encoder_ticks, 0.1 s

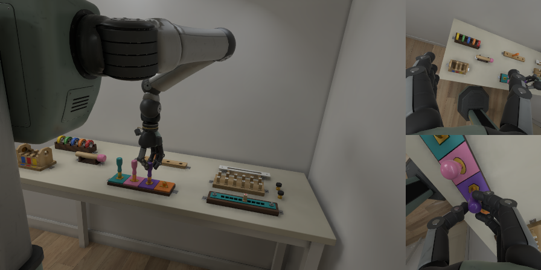R joints 102 33 -129 120 -57 -7 -157, 419 -174 105, 1 0 -100, 85 -52 1, 18, tips 0 -15 144, 23 7 145, 0 20 147, -23 10 145. L joints 45 122 -27 139 -46 15 -127, 432 383 439, 61 -18 -77, 2 -97 25, 126, tips 0 76 145, 23 -74 147, 0 -74 147, -23 -74 147. Torso joints 813. Base. Camera -411 -427 520, 95 6 -30, 9 -99 9
3207,2427,586,3410,1396,1969,258,18,0,-15,144,23,7,145,0,20,147,-23,10,145,2559,3438,1739,3635,1522,2216,608,126,0,76,145,23,-74,147,0,-74,147,-23,-74,147,813,0,0,2048

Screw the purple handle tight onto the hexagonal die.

3197,2436,602,3408,1385,1969,412,3,0,-6,141,23,6,144,0,9,144,-23,9,145,2559,3438,1741,3635,1522,2217,609,126,0,76,145,23,-74,147,0,-74,147,-23,-74,147,812,0,0,2048
